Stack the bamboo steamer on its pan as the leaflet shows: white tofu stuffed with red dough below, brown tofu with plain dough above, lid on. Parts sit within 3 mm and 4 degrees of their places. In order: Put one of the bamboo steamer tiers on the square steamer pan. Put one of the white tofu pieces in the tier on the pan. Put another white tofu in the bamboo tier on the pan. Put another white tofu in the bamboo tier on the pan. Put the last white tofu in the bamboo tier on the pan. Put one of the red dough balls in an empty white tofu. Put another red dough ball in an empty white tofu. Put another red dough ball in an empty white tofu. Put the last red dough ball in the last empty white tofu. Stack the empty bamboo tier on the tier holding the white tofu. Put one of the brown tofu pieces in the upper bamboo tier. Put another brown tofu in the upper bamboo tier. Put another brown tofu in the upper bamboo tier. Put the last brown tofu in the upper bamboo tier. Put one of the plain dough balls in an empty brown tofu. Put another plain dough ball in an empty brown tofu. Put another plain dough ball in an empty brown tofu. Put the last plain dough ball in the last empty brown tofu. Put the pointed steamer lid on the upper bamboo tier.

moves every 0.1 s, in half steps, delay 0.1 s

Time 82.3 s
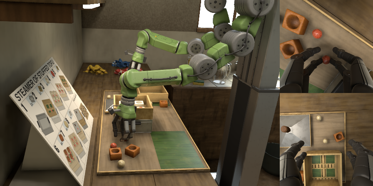C520 R492605631471596497490500599119t518433647i518567647m482567647r482433647e585556616 L486635490488599491440500580031t519524647i518477646m482483648r482516648e569559507

hold
hold
L502492499
L504478499
L502458501
L503442505
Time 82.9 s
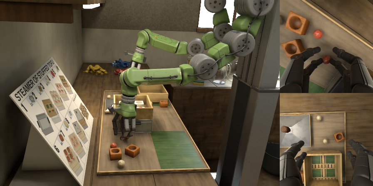C520 R492606631471596497490500599119t518433647i518567647m482567647r482433647e585556616 L487631490488599491440500580031t519524647i518477646m482484648r482516648e570558507

L505422511
L506410517500498500500
L509408529499496498500
L513414542499494498500
L517426558499492498500
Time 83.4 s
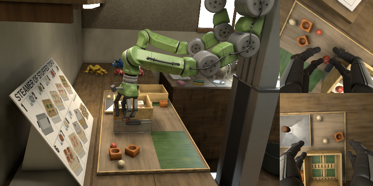C520 R492605631471596497490500599119t518433647i518567647m482567647r482433647e585556616 L489606498488599490438500578031t519524647i518477646m482484648r482516648e573555510

L522440571499488498500
L526460584501488498500
L528478592501488498500
L529490594499486498500
L529498594500486500500
